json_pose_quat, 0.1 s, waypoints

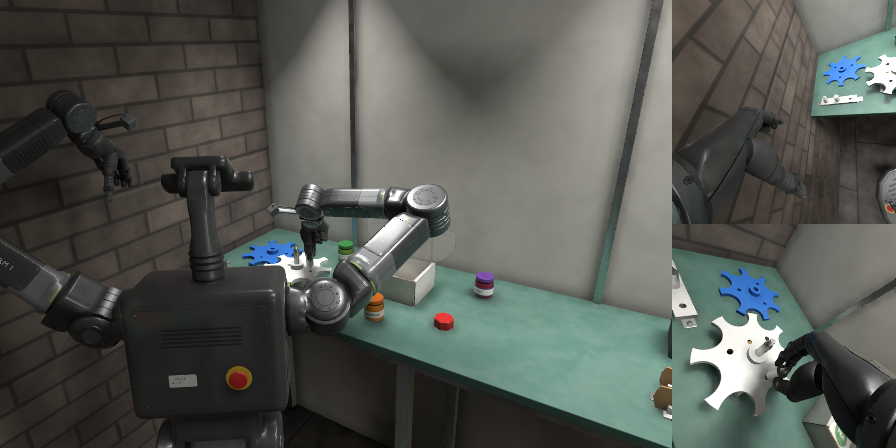R 469 -185 112, -1 1 -100, 100 -4 -1, 13, tips 15 33 124, 24 62 126, 6 60 125, -10 42 56, -22 42 51. L 316 256 375, 0 0 -100, -100 0 0, 96, tips 15 12 123, 21 -106 124, 4 -106 125, -13 -107 122, -28 -104 102. Base. Camera -767 -219 687, 93 -3 -36, -5 -100 -3
{"right": {"position": [0.469, -0.185, 0.112], "rotation": [0.005, -0.722, -0.692, 0.000], "gripper": 0.013, "thumb": [0.015, 0.033, 0.124], "index": [0.024, 0.062, 0.126], "middle": [0.006, 0.060, 0.125], "ring": [-0.010, 0.042, 0.056], "little": [-0.022, 0.042, 0.051]}, "left": {"position": [0.316, 0.256, 0.375], "rotation": [0.001, 0.708, -0.707, 0.000], "gripper": 0.096, "thumb": [0.015, 0.012, 0.123], "index": [0.021, -0.106, 0.124], "middle": [0.004, -0.106, 0.125], "ring": [-0.013, -0.107, 0.122], "little": [-0.028, -0.104, 0.102]}, "base": [0.000, 0.000, 0.000]}

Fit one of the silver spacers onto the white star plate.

{"right": {"position": [0.470, -0.185, 0.104], "rotation": [-0.005, -0.722, -0.692, -0.019], "gripper": 0.000, "thumb": [0.018, 0.053, 0.117], "index": [0.021, 0.049, 0.122], "middle": [0.006, 0.051, 0.121], "little": [-0.021, 0.041, 0.051]}, "left": {"position": [0.316, 0.256, 0.376]}, "base": [0.000, 0.000, 0.001]}
